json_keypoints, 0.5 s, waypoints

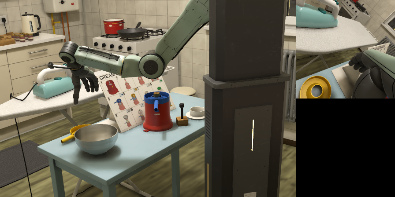R 438 512 210, 0 -1 -100, 91 -42 1, 115, tips 20 -27 139, 27 140 140, 5 140 141, -16 140 137. Base. Camera -1189 544 723, 93 -19 -32, -22 -98 -5
{"arm": {"points": [438.1, 513.5, 330.2, 376.7, 540.3, 209.9, 499.6, 484.0, 210.6], "thumb": [19.7, -27.4, 139.4], "index": [26.8, 139.7, 140.2], "middle": [5.1, 139.7, 140.8], "ring": [-16.1, 140.3, 137.2]}, "base": [0.0, 0.0, 0.000]}

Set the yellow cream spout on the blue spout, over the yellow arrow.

{"arm": {"points": [482.4, 532.8, 312.5, 421.2, 561.0, 192.4, 544.0, 504.5, 192.6], "thumb": [19.7, -27.7, 139.3], "index": [26.9, 140.2, 139.4], "middle": [5.1, 139.6, 140.8], "ring": [-16.1, 140.3, 137.1]}}
